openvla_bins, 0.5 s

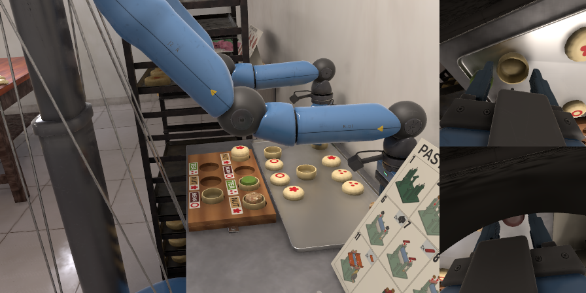R 376 152 828, 7 91 40, 6 40 -92, 50. L 333 -31 1260, 7 91 41, -44 39 -81, 65. Base. Camera 544, -7 -91 -40

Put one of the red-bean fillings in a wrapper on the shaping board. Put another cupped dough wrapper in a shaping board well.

128 133 130 130 128 129 120 128 134 131 128 128 128 160 128 128 128
